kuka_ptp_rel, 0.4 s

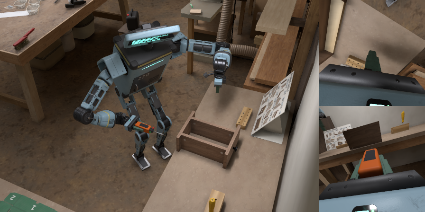R joints 67 62 -123 123 -90 -78 -53, 322 -210 789, 90 42 3, 43 -90 -2, 42. L joints 107 50 -67 105 87 -105 96, 500 269 974, 1 -1 -100, -68 73 -1, 0. Torso joints 398. Base. Camera 1604 -898 2312, -62 40 -68, 58 81 -5

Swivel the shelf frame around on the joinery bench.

R: PTP_REL {A1 0.38, A2 -0.02, A3 0.19, A4 -0.44, A5 0.51, A6 0.48, A7 0.69}
R: GRIP(32.2)
L: PTP_REL {A1 -0.01, A2 -0.84, A3 -0.29, A4 -1.39, A5 -0.35, A6 -0.01, A7 -0.57}
SET_base({forward 17.8, left -2.3, turn_left -1.99})
